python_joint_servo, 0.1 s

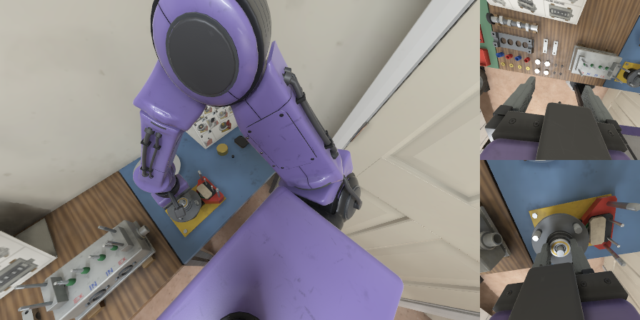R joints 149 -14 30 118 -2 -33 50, 380 -44 107, 0 0 -100, -1 -100 0, 41. L joints 167 -7 -37 99 40 -89 -13, 420 429 379, 0 0 -100, 0 -100 0, 94. Torso joints 755. Base. Head -46 56. Camera 100 -51 659, 39 -40 -83, -72 -70 0
right.servo_j([2.596, -0.241, 0.524, 2.061, -0.027, -0.581, 0.874])
right.gripper.move(0.041)
left.servo_j([2.915, -0.125, -0.640, 1.734, 0.699, -1.553, -0.222])
left.gripper.move(0.094)
torso.move(0.755)
base.move(0.000, 0.000, 0.000)
head.move(-0.800, 0.982)

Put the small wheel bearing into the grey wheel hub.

right.gripper.move(0.056)
head.move(-0.798, 0.981)
